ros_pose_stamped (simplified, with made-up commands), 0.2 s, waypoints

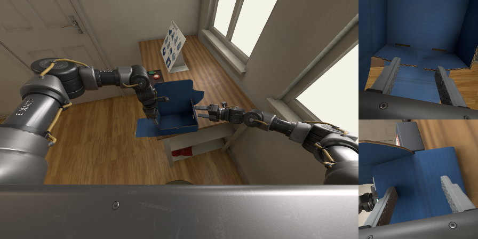R 562 -115 900, 38 86 -34, 1 -37 -93, 70. L 527 137 880, 1 -9 -100, -100 -2 -1, 56. Base. Head 0 56. Camera 119 0 1469, 56 0 -83, 0 -100 0
right_pose: {position: {x: 0.5621, y: -0.1145, z: 0.8999}, orientation: {x: -0.812, y: 0.103, z: -0.165, w: 0.550}}
right_gripper: {position: 0.0701}
left_pose: {position: {x: 0.5272, y: 0.1374, z: 0.8800}, orientation: {x: 0.713, y: -0.700, z: 0.035, w: 0.027}}
left_gripper: {position: 0.0559}
base: {forward: 0.0000, left: 0.0000, turn_left: 0.000}
head: {pan: 0.002, tilt: 0.976}

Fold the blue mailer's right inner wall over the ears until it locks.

right_pose: {position: {x: 0.5630, y: -0.1141, z: 0.8983}, orientation: {x: -0.813, y: 0.102, z: -0.165, w: 0.550}}
left_pose: {position: {x: 0.5262, y: 0.1378, z: 0.8725}, orientation: {x: 0.712, y: -0.701, z: 0.029, w: 0.031}}
left_gripper: {position: 0.0558}
